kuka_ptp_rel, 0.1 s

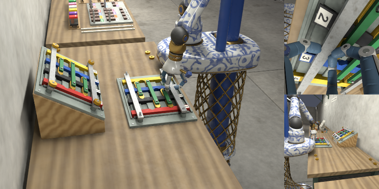R joints -105 41 -46 124 45 30 28, 245 342 40, 14 0 -99, 99 -1 14, 12, tips 0 -28 131, 6 5 131, -4 4 131. Torso joints 585. Base. Camera 597 1616 784, -15 -85 -51, -98 18 0

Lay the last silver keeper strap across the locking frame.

PTP_REL {A1 -1.29, A2 0.21, A3 -0.49, A4 0.52, A5 -0.26, A6 -1.19, A7 0.74}
GRIP(11.9)
